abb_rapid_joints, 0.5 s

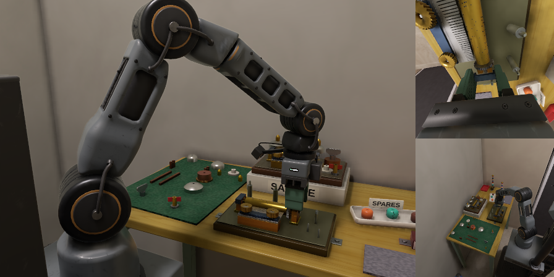R joints 40 19 108 0 53 48, 386 -277 936, 0 0 -100, 100 3 0, 38. Torso joints 450. Base. Camera -324 -426 1261, 86 45 -25, 46 -89 -1
MoveAbsJ [40.3,19.2,107.6,-0.2,53.3,48.2], vmax, fine, tool0;
g_MoveTo 38.0;
Set_torso [449.6];
Set_base [0.0,0.0,0.0];

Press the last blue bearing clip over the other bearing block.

MoveAbsJ [40.3,20.2,108.2,-0.2,51.8,48.2], vmax, fine, tool0;
g_MoveTo 28.2;
